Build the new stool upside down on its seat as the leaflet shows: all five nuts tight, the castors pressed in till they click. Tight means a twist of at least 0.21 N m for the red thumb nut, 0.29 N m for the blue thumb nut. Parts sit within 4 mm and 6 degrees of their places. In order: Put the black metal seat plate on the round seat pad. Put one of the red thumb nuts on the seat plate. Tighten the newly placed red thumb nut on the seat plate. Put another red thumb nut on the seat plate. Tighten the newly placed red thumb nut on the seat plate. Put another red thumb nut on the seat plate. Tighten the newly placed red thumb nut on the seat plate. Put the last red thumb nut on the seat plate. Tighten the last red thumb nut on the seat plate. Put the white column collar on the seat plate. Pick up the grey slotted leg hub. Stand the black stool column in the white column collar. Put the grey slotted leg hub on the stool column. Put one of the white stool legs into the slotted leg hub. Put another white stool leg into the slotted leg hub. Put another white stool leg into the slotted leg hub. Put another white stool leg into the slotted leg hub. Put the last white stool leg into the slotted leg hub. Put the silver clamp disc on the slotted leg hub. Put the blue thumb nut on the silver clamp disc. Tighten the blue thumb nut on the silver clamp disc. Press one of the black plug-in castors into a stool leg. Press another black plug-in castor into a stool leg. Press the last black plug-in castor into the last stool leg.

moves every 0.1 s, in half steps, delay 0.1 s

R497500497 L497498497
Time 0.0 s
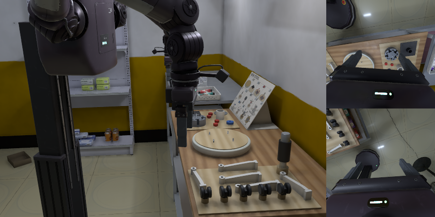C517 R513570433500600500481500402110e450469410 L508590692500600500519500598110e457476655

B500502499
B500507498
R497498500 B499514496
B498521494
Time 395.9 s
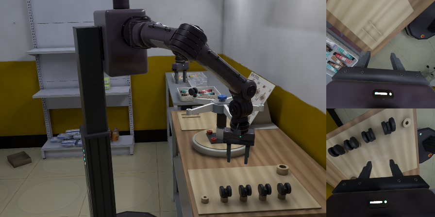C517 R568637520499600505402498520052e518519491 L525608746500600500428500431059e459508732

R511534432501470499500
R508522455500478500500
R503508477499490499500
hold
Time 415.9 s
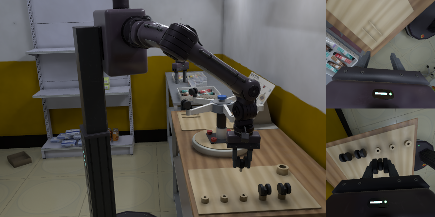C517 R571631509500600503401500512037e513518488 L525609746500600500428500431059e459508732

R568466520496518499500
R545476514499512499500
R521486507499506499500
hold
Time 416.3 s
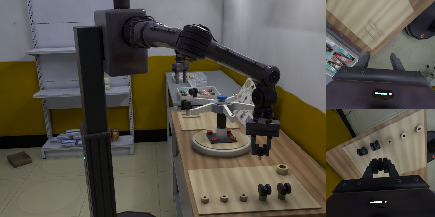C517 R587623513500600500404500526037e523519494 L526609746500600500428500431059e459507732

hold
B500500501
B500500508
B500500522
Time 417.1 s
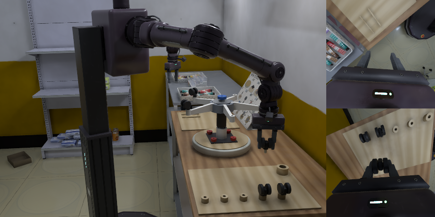C517 R596623529500600500401500516037e535519504 L510608754500600500435500424059e445507733

B500501569
B500500568
B500500562
B500501553
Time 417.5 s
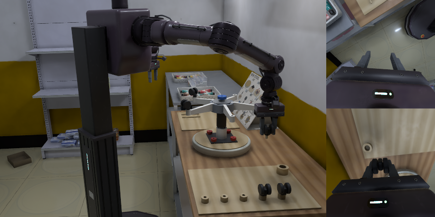C517 R608623563500600500400500496037e553519525 L476609765500600500453500412059e417507731

B500501541
B500500527
B500500512
hold
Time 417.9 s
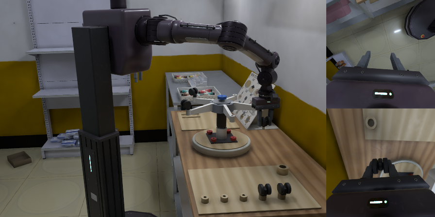C517 R611623585501600500402500482037e562519540 L454609768500600500465500406059e400507726

hold
hold
hold
hold
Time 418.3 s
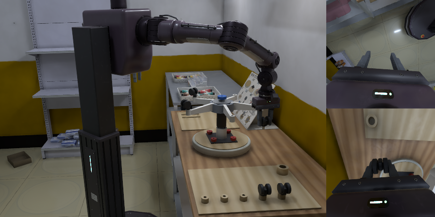C517 R611623585500600500402500482037e562519541 L454608768500600500465500406059e400507726

R494476517500522500500
R493454538500546500500
R490436558500568500500
R489426574500588500500
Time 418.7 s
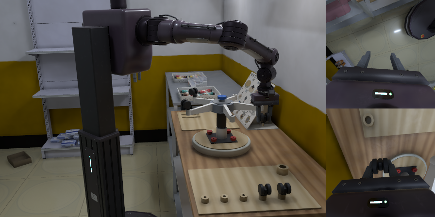C517 R611619589500600500400500499037e562519541 L454608768500600500465500406059e400507726

R488424583500600500500
R488430586500602500500e524486555
R486442585500604500500e526468565 Le510498501
R488450583500606500500e521456572
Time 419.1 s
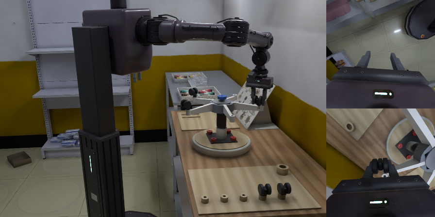C517 R609603607500600500425500566037e566517549 L454609768500600500465500406059e400507726

R489456585500604500500e519448581
R489464585500604500500e513446583
R488472583501604499500e509462582
R488482583501604499500e505476581
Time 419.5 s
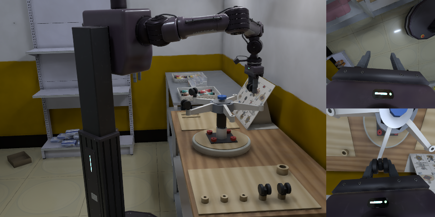C517 R606594626500600500494500600037e570506565 L454608768500600500465500406059e400507726

R488490583501606499500e503492588
R488496583500606500500e497494591
R488504583500604500500e493504592
R489508582501604499500e490516592
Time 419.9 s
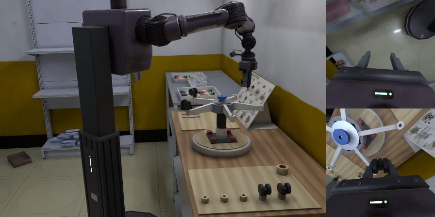C517 R604591645500600500568500573037e570502582 L454609768500600500465500406059e400507726

R488516583503604500500e483516593
R489520582503604500500
R488524578501600499500
R488528569500590500500e465534595
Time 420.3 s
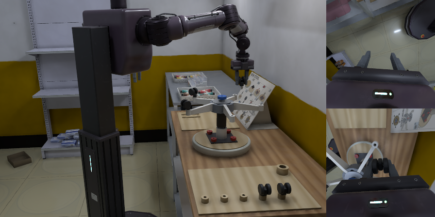C517 R602595665500600500600500503037e567506601 L454609768500600500465500406059e400507726

R490524552500570500500e464524582
R494514534501548499500e465526558
R496506513501524499500
hold
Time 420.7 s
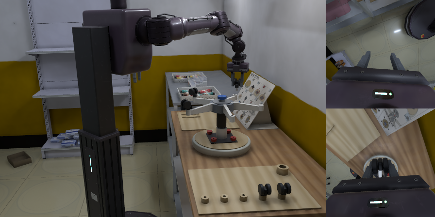C517 R600600678500600500587500450037e560512616 L453609769500600500465500406059e400507726

R499498493
hold
R496500493
R489506483500502500500
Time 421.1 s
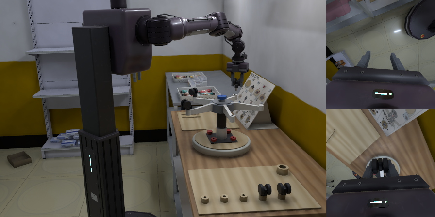C517 R600600678500600500585500448037e560512617 L454609768500600500465500406059e400507726

R484510473503502500500
R486514475
R491514483
R494510492
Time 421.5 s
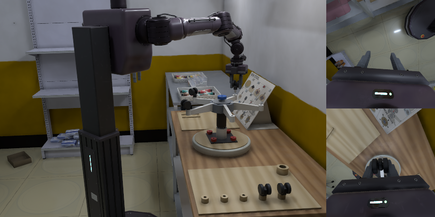C517 R598602675501600501585500447037e564512610 L453609768500600500465500406059e400507726

hold
hold
hold
hold
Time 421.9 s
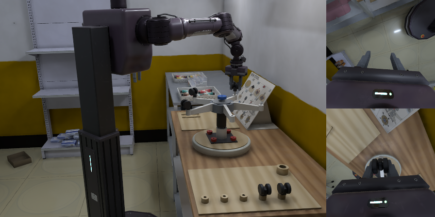C517 R597604674500600501585500447037e564513609 L454609769500600500465500406059e400507726

hold
R500498492
R500500492
hold
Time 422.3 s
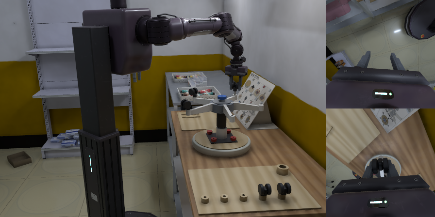C517 R597604674500600501585500447037e564513609 L453609768500600500465500406059e400507726

hold
hold
R499500496
R499504496
R497506497
